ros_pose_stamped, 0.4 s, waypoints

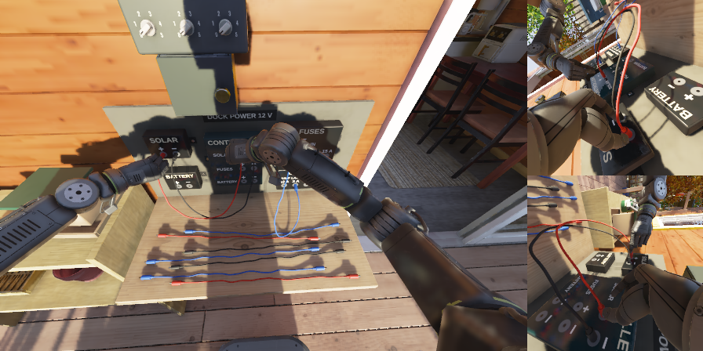R 575 42 276, 70 0 -72, 0 100 0, 12, tips 12 22 105, 13 57 105, 5 37 62, -9 34 56, -18 32 50. L 586 286 266, 97 0 -24, 0 100 1, 16, tips 12 -19 105, 13 -57 106, 5 -38 61, -8 -34 55, -18 -33 50. Base. Camera 135 -3 654, 70 -4 -72, -6 -100 0
right_pose: {position: {x: 0.5753, y: 0.0419, z: 0.2756}, orientation: {x: 0.002, y: 0.926, z: 0.000, w: 0.377}}
right_gripper: {position: 0.0123}
right_thumb: {thumb_x: 0.0123, thumb_y: 0.0219, thumb_z: 0.1047}
right_index: {index_x: 0.0127, index_y: 0.0570, index_z: 0.1053}
right_middle: {middle_x: 0.0051, middle_y: 0.0365, middle_z: 0.0620}
right_ring: {ring_x: -0.0085, ring_y: 0.0336, ring_z: 0.0556}
right_little: {little_x: -0.0176, little_y: 0.0324, little_z: 0.0498}
left_pose: {position: {x: 0.5861, y: 0.2856, z: 0.2658}, orientation: {x: 0.003, y: 0.787, z: 0.001, w: 0.617}}
left_gripper: {position: 0.0155}
left_thumb: {thumb_x: 0.0120, thumb_y: -0.0190, thumb_z: 0.1049}
left_index: {index_x: 0.0128, index_y: -0.0566, index_z: 0.1057}
left_middle: {middle_x: 0.0053, middle_y: -0.0376, middle_z: 0.0610}
left_ring: {ring_x: -0.0082, ring_y: -0.0337, ring_z: 0.0555}
left_little: {little_x: -0.0184, little_y: -0.0332, little_z: 0.0501}
base: {forward: 0.0000, left: 0.0000, turn_left: 0.000}

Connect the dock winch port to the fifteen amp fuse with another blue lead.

right_pose: {position: {x: 0.4698, y: -0.0577, z: 0.2575}, orientation: {x: 0.002, y: 0.927, z: 0.000, w: 0.376}}
right_gripper: {position: 0.0121}
right_thumb: {thumb_x: 0.0122, thumb_y: 0.0221, thumb_z: 0.1046}
right_index: {index_x: 0.0125, index_y: 0.0566, index_z: 0.1052}
right_middle: {middle_x: 0.0051, middle_y: 0.0367, middle_z: 0.0617}
right_ring: {ring_x: -0.0086, ring_y: 0.0335, ring_z: 0.0557}
right_little: {little_x: -0.0180, little_y: 0.0325, little_z: 0.0492}
left_pose: {position: {x: 0.4730, y: 0.3176, z: 0.2480}, orientation: {x: -0.142, y: 0.805, z: 0.060, w: 0.572}}
left_gripper: {position: 0.0124}
left_thumb: {thumb_x: 0.0123, thumb_y: -0.0218, thumb_z: 0.1049}
left_index: {index_x: 0.0132, index_y: -0.0562, index_z: 0.1059}
left_middle: {middle_x: 0.0058, middle_y: -0.0363, middle_z: 0.0623}
left_ring: {ring_x: -0.0082, ring_y: -0.0336, ring_z: 0.0555}
left_little: {little_x: -0.0181, little_y: -0.0332, little_z: 0.0493}
base: {forward: -0.0002, left: 0.0001, turn_left: 0.001}
